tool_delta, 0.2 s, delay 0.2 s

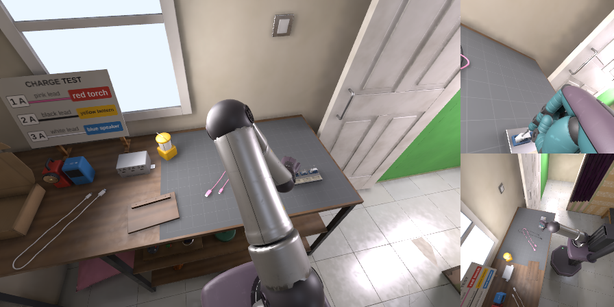R 239 736 570, 14 94 30, 40 -33 85, 0, tips 21 44 80, 18 48 125, 6 43 74, -10 40 66, -22 39 60. Base. Camera 808, 0 74 68, 100 0 0

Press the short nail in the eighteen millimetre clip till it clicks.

R500495513500500501500t500500500i499501500m500500500r500500500l500500500
